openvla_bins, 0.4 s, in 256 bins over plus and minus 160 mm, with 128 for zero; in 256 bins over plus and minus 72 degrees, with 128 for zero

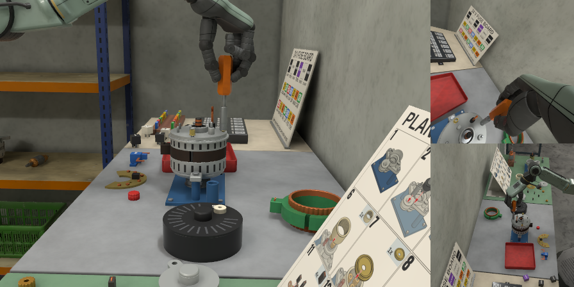R 20 -144 842, -1 97 24, 90 -9 42, 18, tips 20 37 148, 31 76 150, 8 73 149, -13 49 70. Base. Camera 323, 2 -97 -25

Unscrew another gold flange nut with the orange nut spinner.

128 129 128 129 70 113 8 128 128 128 128 128 128 128 128 128 127 130 127 128 128 128
